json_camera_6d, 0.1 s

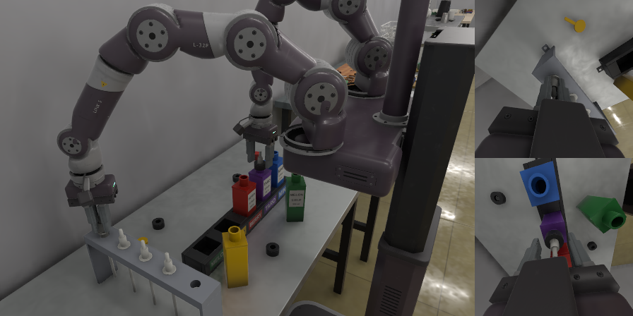R 71 8 1079, 2 89 46, 80 26 -54, 56. L -317 157 803, 2 88 47, 99 -7 9, 14. Base. Camera 688, -3 -89 -46
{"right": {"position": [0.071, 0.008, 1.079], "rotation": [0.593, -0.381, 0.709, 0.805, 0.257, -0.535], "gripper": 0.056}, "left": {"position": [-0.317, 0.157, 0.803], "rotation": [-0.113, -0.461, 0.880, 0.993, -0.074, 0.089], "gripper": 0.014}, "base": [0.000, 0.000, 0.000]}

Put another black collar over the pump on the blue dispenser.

{"right": {"position": [0.074, -0.017, 1.074], "rotation": [0.572, -0.389, 0.722, 0.820, 0.246, -0.517], "gripper": 0.056}, "left": {"position": [-0.317, 0.117, 0.783], "rotation": [-0.113, -0.462, 0.880, 0.993, -0.075, 0.089], "gripper": 0.000}, "base": [0.000, 0.000, 0.000]}
